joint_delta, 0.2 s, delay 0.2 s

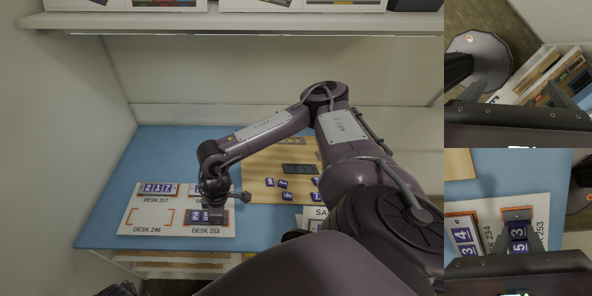R joints 87 50 -111 124 -71 -14 108, 342 -180 38, 0 0 -100, -81 59 0, 32. L joints -33 8 -19 138 -40 -106 -26, 240 121 30, 7 10 -99, 99 7 7, 110. Torso joints 710. Base. Head -34 46. Camera 119 -47 642, 57 -39 -72, -57 -82 0

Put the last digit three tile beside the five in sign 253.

R495498498494505497495468 L500500500500500500499500
